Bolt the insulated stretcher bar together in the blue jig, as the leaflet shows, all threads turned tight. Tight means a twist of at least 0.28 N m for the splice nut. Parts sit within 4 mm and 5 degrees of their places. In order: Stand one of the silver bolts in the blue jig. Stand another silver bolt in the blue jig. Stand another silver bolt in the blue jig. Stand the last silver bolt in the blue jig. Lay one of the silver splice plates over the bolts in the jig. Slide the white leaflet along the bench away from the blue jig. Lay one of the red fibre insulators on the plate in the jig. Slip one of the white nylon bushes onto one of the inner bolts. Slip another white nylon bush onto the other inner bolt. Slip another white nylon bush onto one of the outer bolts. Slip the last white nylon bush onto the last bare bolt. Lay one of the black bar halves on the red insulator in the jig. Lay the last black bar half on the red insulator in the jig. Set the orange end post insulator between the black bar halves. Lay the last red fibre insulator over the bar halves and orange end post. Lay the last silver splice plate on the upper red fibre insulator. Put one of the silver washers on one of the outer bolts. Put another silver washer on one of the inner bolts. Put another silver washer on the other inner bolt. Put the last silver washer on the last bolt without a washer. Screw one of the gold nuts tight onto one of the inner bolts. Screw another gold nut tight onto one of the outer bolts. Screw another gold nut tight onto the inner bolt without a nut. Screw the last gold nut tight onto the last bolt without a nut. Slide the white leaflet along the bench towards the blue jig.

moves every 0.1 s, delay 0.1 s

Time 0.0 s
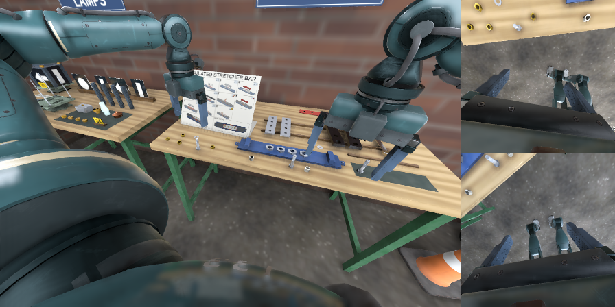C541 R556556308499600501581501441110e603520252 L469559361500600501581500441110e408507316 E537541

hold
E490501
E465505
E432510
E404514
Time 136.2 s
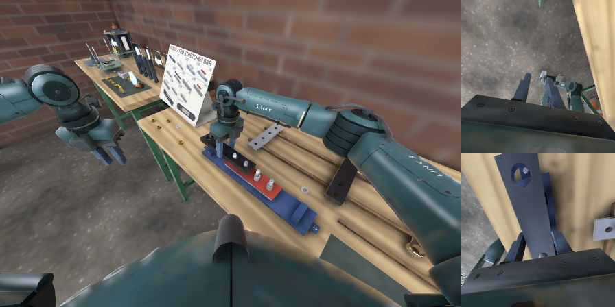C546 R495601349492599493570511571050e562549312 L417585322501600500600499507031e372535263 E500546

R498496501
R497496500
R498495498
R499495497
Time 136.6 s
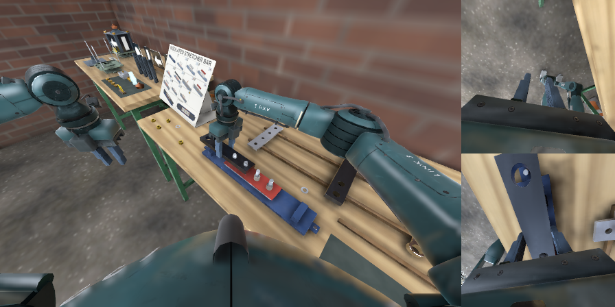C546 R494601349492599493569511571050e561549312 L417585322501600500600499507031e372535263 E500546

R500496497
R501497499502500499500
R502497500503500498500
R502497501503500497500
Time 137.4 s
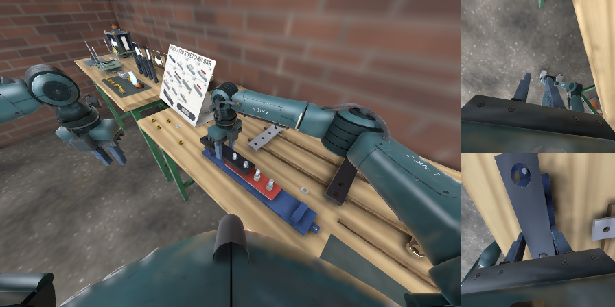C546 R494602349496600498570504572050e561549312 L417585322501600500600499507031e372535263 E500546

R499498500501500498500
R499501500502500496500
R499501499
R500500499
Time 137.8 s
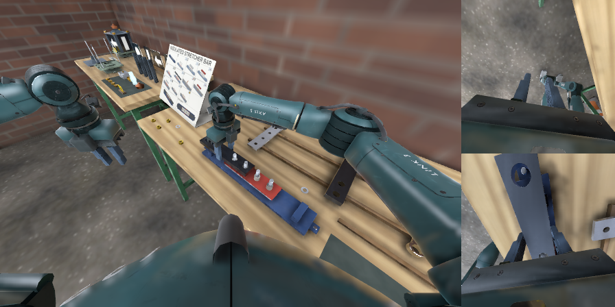C546 R494604349500600500570500572050e560549312 L417585322501600500600499507031e372535263 E500546

R500498499501500500500
R500500500501500500512
R500500500
hold
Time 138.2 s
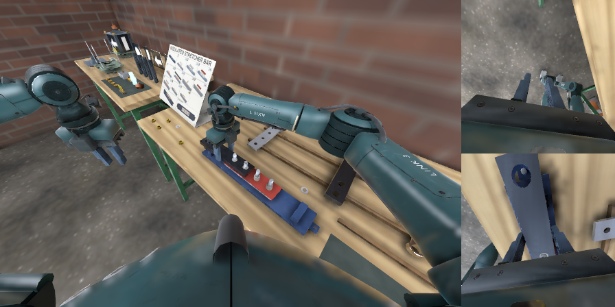C546 R494604350499600501570500572062e560549312 L417585322501600501600499507031e372535264 E500546

hold
hold
hold
hold
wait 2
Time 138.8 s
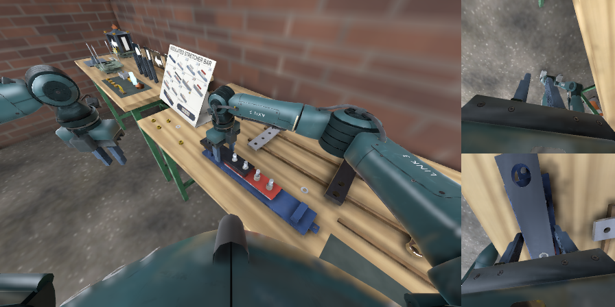C546 R494604349500600501570500572062e560549312 L417585322501600500600499507031e372535263 E500546

R500501500
hold
R500501500
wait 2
R501487500500501500500
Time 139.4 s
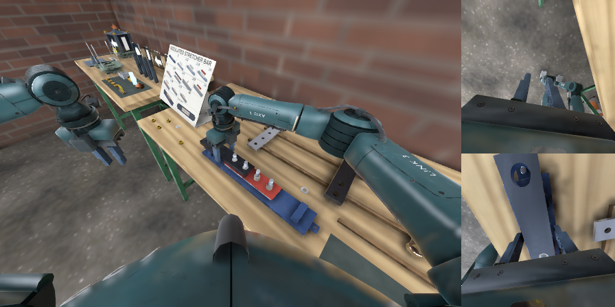C546 R494605349500600501570500572062e560550312 L417585322501600500600499507031e372535263 E500546

R503473500500502500506
R511464498500505500500
R522466495500509500500
R533477493500514500500
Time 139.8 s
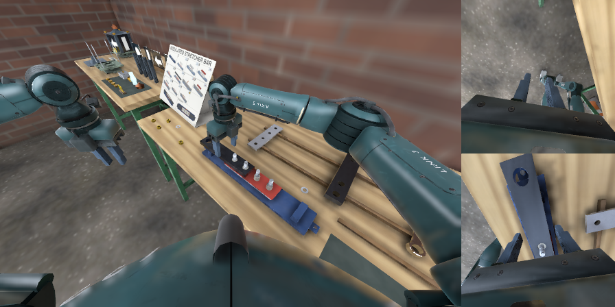C546 R499592348500600501575500566068e566543312 L417585322501600500600499507031e372535263 E500546

R540489492500517500500
R542498491499518500500
R543501491499518500500
R543503491500518500500
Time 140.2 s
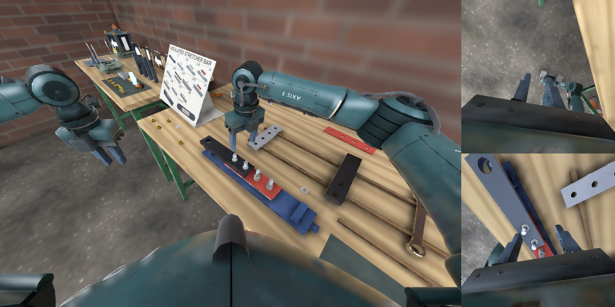C546 R517589345499600501590500544068e583543309 L417585322501600500600499507031e372535263 E500546

R543503491500519500500
R543502491499519500500
R544502491499518500500
R543502491500518500500
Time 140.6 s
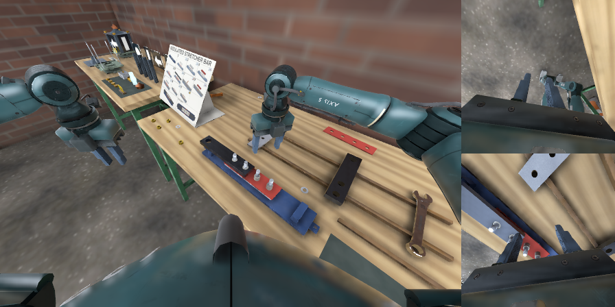C546 R534590342499600501598501520068e600544301 L417585322501600500600499507031e372535263 E500546

R543502491500518500500
R542502491500518500500
R543502491499519499500
R542502491499518500500
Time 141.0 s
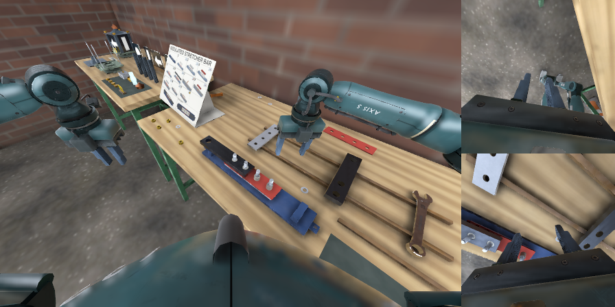C546 R553591338499600501600501492068e613545290 L417585322501600500600499507031e372535263 E500546

R542502491500518500500
R543502491500518500500
R543502492500518500500
R543503491500519499500
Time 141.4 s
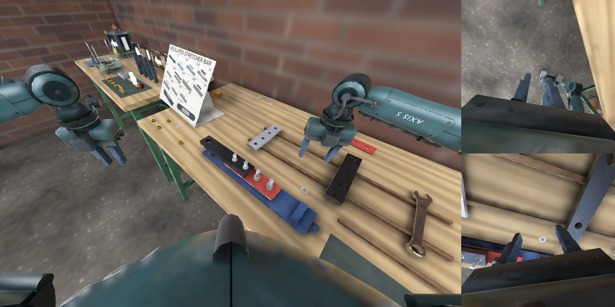C546 R574592334499600501593501462068e624544277 L417585322501600500600499507031e372535263 E500546

R543502491500518499500
R542502491500518500500
R541504492500517500500
R531509494500513500500
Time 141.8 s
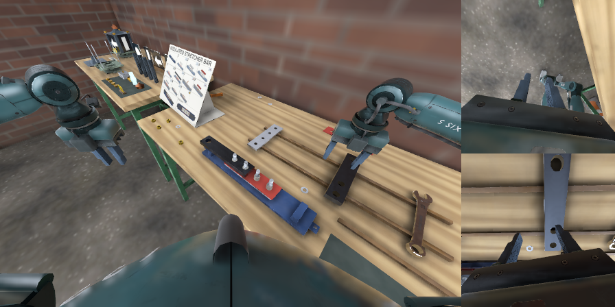C546 R590593330499600501581501441068e630543264 L417585322501600500600499507031e372535263 E500546

R520512496500509500500
R509509498
R503503499500501499500
hold
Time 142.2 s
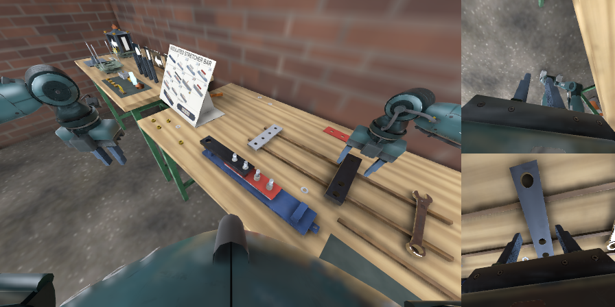C546 R598597329499600501574501432068e631544261 L417585322501600500600499507031e371535263 E500546

hold
hold
hold
R499508501
R499517501500500501500
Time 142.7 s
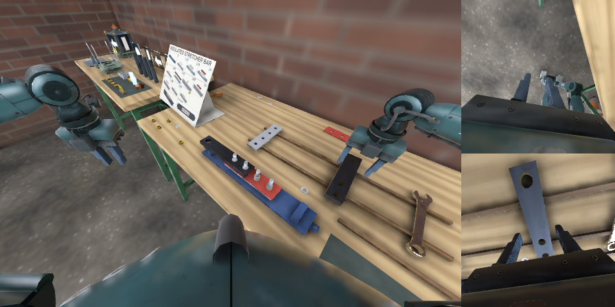C546 R597599329500600501574501432068e631544261 L417585322501600500600499507031e372535263 E500546

R500522500
R500523500
R500520500
R500515500
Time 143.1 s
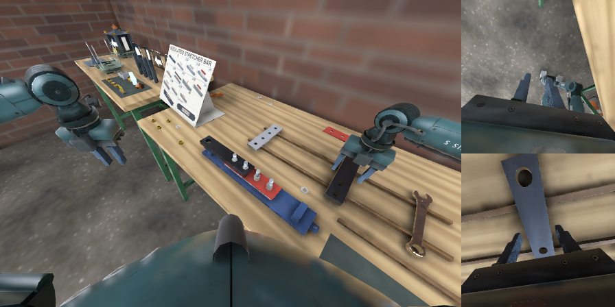C546 R597607329499600501574501432068e631546261 L417585322501600500600499507031e372535263 E500546

R500508500
R500503500
hold
hold
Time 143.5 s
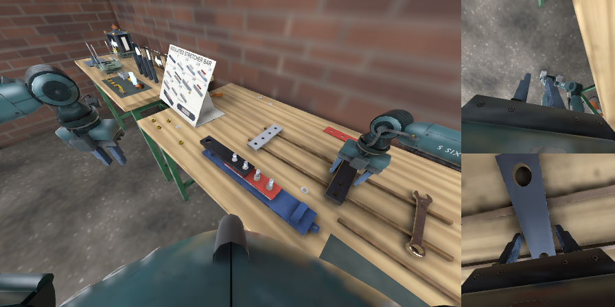C546 R597610329499600501574501432068e631547261 L417585322501600500600499507031e372535263 E500546

R500500500500500500460
R500499500500500500460
R500499500500500500460
R500500500500500500460
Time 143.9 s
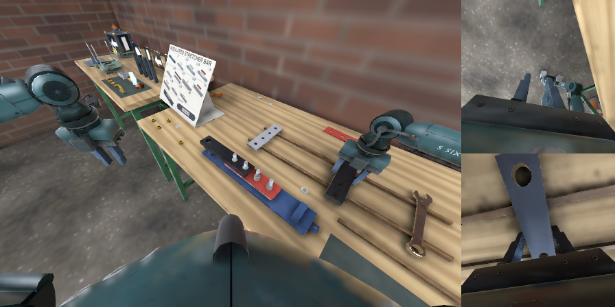C546 R597610329499600501574501432050e631547261 L417585322501600500600499507031e372535263 E500546

R500500500500500500490
R500500500500500500490
R500500500500500500490
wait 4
R498487500500501501500
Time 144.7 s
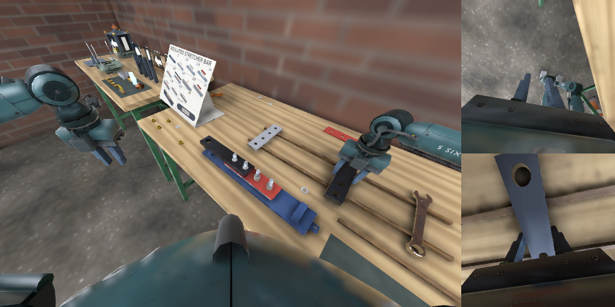C546 R597609329499600501573501432050e631547261 L417585322501600500600499507031e371535263 E500546

R496475499500503500500
R490467499501509500500
R483465497501514500500
R480475495501517500500
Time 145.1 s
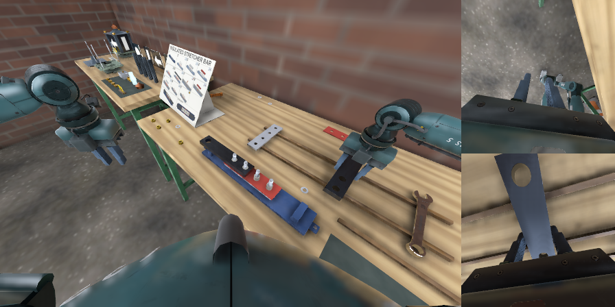C546 R593600328499600501564501423050e631545262 L417585322501600500600499507031e371535263 E500546

R479486495501518500500
R479492494500518500500
R479492495500518500500e498496507
R479492495500517500500
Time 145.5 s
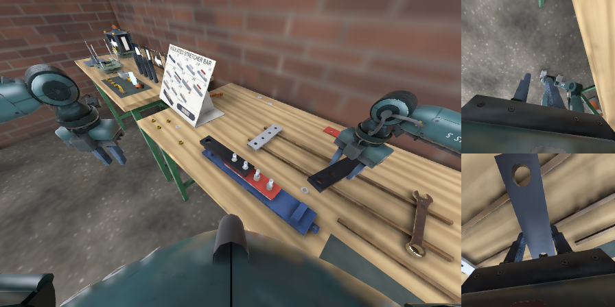C546 R584596325499600501541501409050e630544264 L417585322501600500600499507031e371535263 E500546

R479492494500517500500
R479492494500518500500
R479492494501518500500
R480492494500518500500
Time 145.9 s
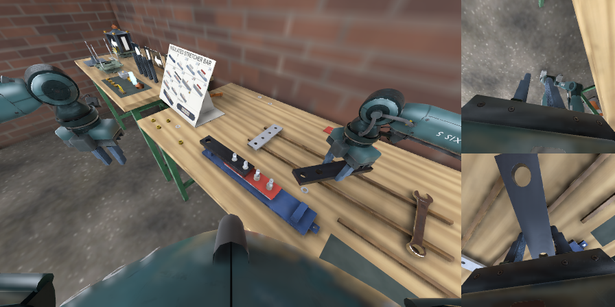C546 R575595322500600501511501401050e628544268 L417585322501600500600499507031e371535263 E500546

R480492494500517501500
R479492495500518501500
R479492495500518500500
R479492494500517500500
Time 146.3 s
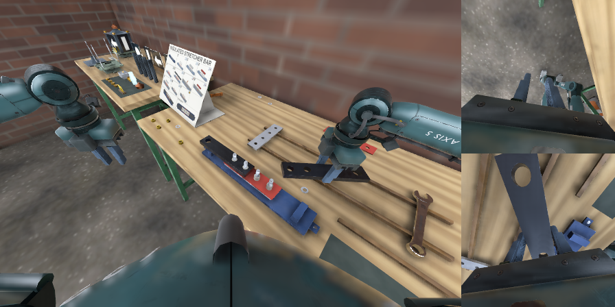C546 R566593320499600501483501401050e626545273 L417585322501600500600499507031e371535263 E500546

R479492494500517500500
R480492494500518500500
R480492494501518500500
R479492494501518500500
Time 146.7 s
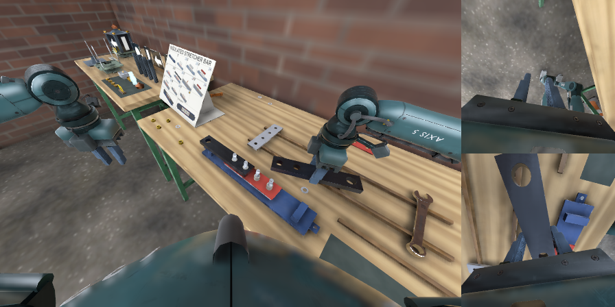C546 R558592318499600501460501408050e622546278 L417585322501600500600499507031e371535263 E500546

R479492494500518500500
R479492494500518500500
R481493495500516500500
R485493495500513500500
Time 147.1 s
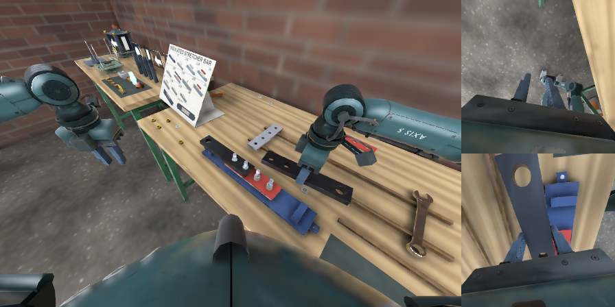C546 R548590315500600501435500424050e618546284 L417585322501600500600499507031e371535263 E500546

R489494496500509500500
R494495498500505501500
hold
R500496500500500500500
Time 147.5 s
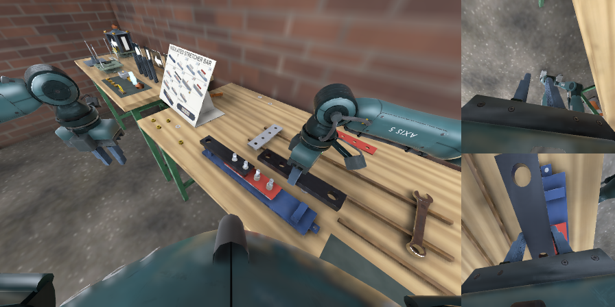C546 R546590314499600501430500429050e616546286 L417585322501600500600499507031e371535263 E500546

hold
hold
R492498492499500501500
R485500484498500502500
R483500481498499502500
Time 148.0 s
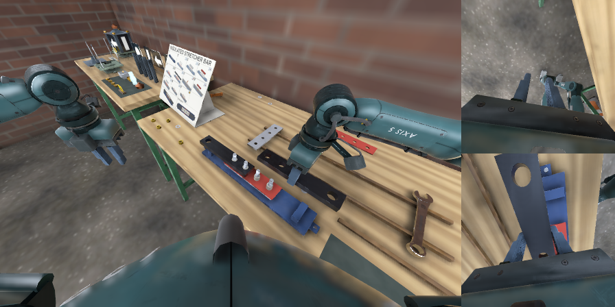C546 R544590312498600500430498429050e615547287 L417585322501600500600499507031e371535263 E500546

R486500484498500502500
R490499490
R495499495499500501500
R498506498498499502500e504501497
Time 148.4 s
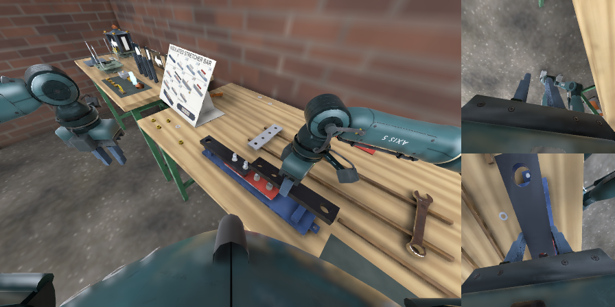C546 R539592307496600497430495429050e613549289 L417585322501600500600499507031e371535263 E500546

R500514500496500504500e506506493
R501515500e504508494
R501511500e502505497
R500504499e501502499
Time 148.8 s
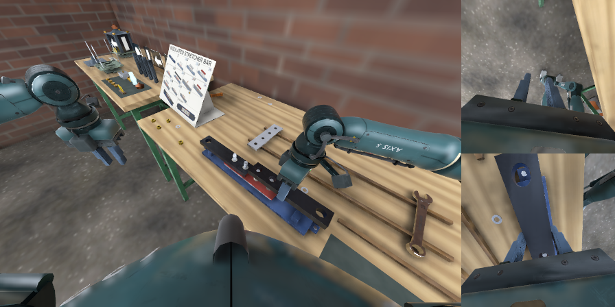C546 R539599306492599493431490429050e615552286 L417585322501600500600499507031e371535263 E500546

R500499498e501500499
Re502499499
R499496498
R498496499
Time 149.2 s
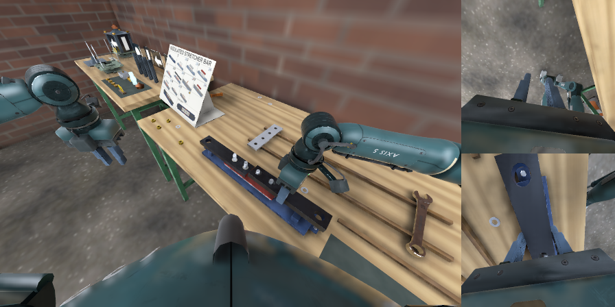C546 R539601306492599494430490429050e615552286 L417585322501600500600499507031e371535263 E500546

R497497499
R497497501
R498496502
R500496502
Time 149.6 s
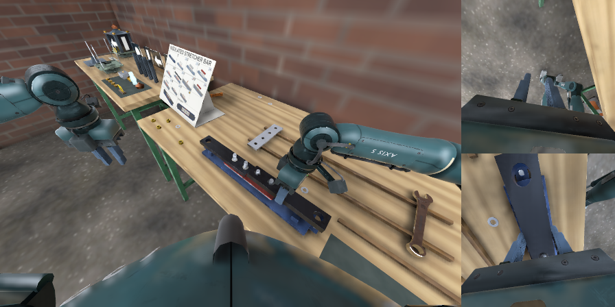C546 R538601306492599493430490429050e614553287 L417585322501600500600499507031e371535263 E500546

R501496503
R502496502
R502496501
R502496499
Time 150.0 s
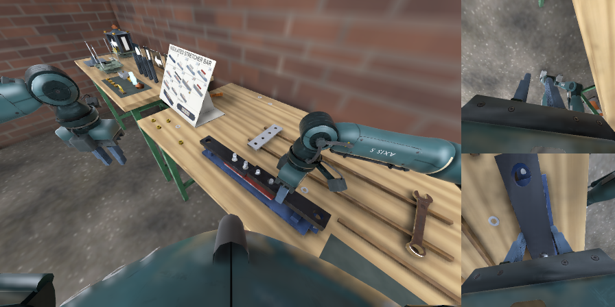C546 R539601307492599493431490429050e614553287 L417585322501600500600499507031e371535263 E500546

R502496498500500500500
R500496497
R498496497
R497497499
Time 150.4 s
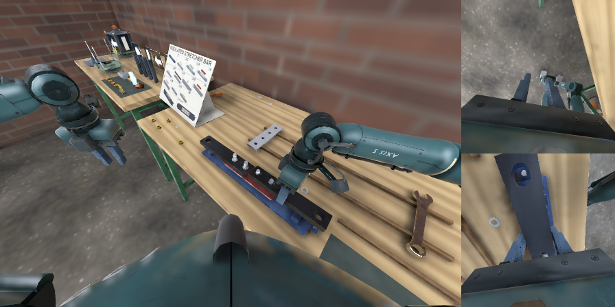C546 R539601306492599493431490429050e615553286 L417585322501600500600499507031e371535263 E500546

hold
R499497501501500499500
R500497501503500498500
R501497501504500497500
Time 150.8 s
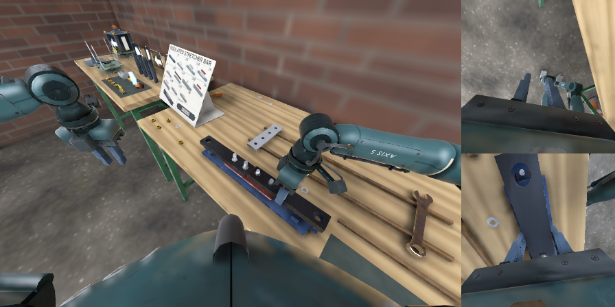C546 R538602306493600494430491429050e614553287 L417585322501600500600499507031e371535263 E500546

R501497500503500497500
hold
hold
hold
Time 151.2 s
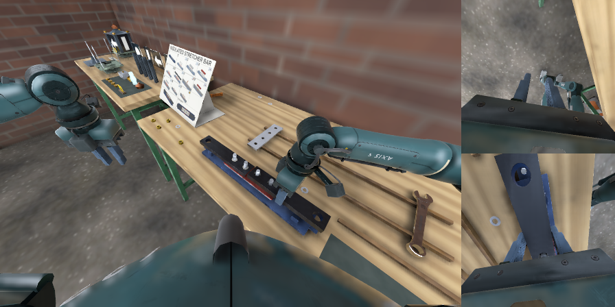C546 R539602306496600498430496428050e613553288 L417585322501600500600499507031e371535263 E500546

R500499499502500498500
R500502499503500497500
R500502499
R500500499
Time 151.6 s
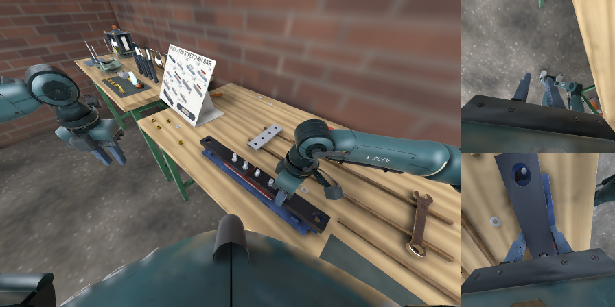C546 R539604306499600501430500428050e613554288 L417585322501600500600499507031e372535263 E500546

R500498499
R500501499500500500512
hold
L500500500
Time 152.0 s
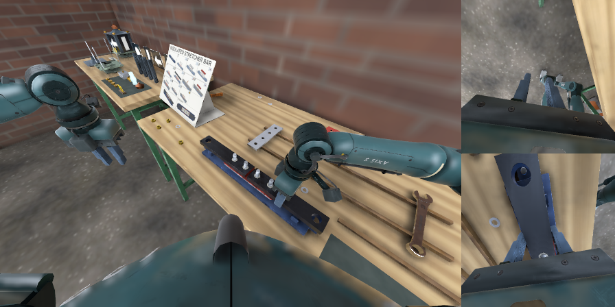C546 R539605306499600500430500428061e613554288 L417585322501600501600499507031e372535263 E500546

hold
R500500500
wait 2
R501487500
R504473500500501500536
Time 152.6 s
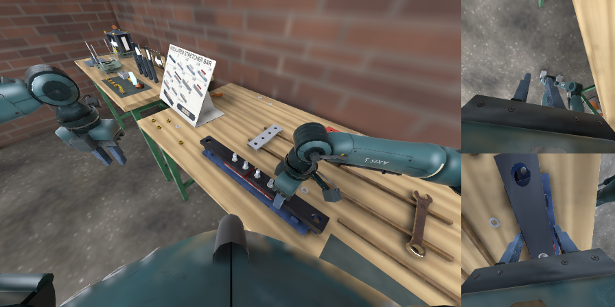C546 R539604306499600500430499428062e613553288 L417585322501600500600499507031e372535263 E500546

R512466499500503500500
R523466499500506499500e517478486
R536475498500510499500
R546485498500513500500
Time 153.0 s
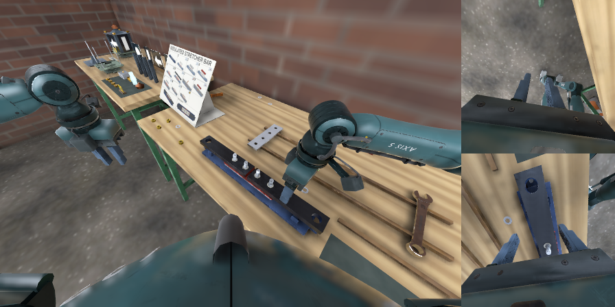C546 R549589306500600501424500435094e620545282 L417585322501600500600499507031e372535263 E500546

R551493497500515500500
R554496498500516500500
R554498497500515500500
R554498498500515500500
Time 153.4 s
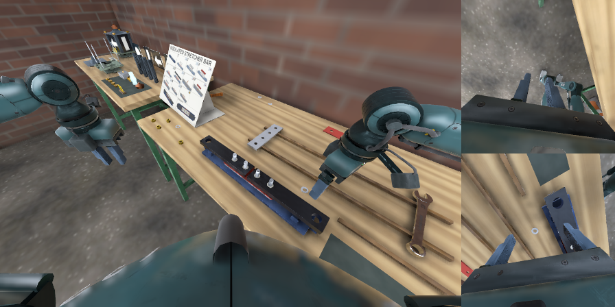C546 R569587305499600501412500452098e632542259 L417585322501600500600499507031e372535263 E500546

R553498498499515499500
R554498498500516499500
R553498498500515500500
R553498497500515500500
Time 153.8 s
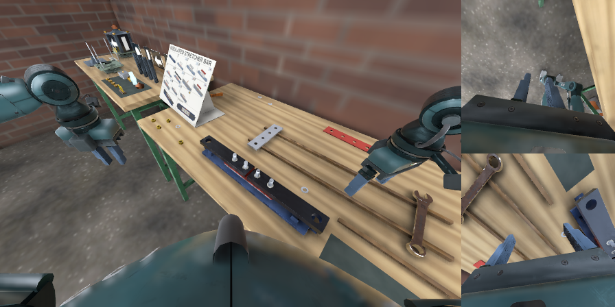C546 R595586304499600501403500476098e636538240 L417585322501600500600499507031e372535263 E500546

R553498497500515499500
R553498498500515499500
R553499498500515500500
R553499498500515500500
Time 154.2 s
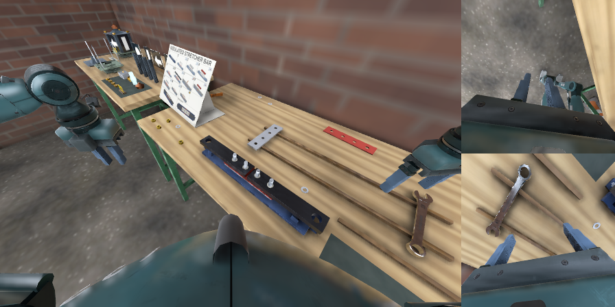C546 R616585304500600501400500496098e636535229 L417585322501600500600499507031e372535263 E500546

R553498497500515499500
R554498497500515499500e501503496
R554498498500516500500e500504500
R552498499500515500500
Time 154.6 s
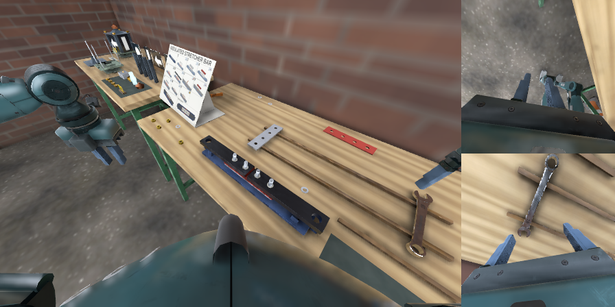C546 R640585303499600501402499519098e635536227 L417585323501600501600499507031e372535263 E500546

R552499498500515499500
R550500498500514499500
R538504499500511499500
R525507500500507499500
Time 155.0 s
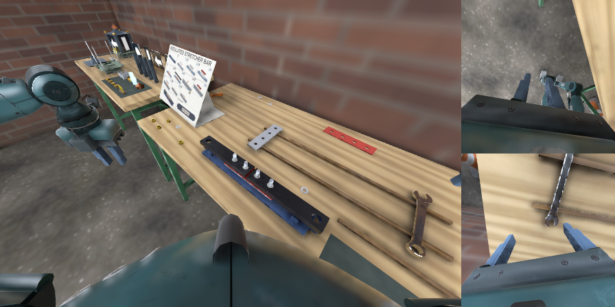C546 R662585302499600501408499540098e636536231 L417585322501600500600499507031e372535263 E500546

R512505500500503499500
hold
hold
hold
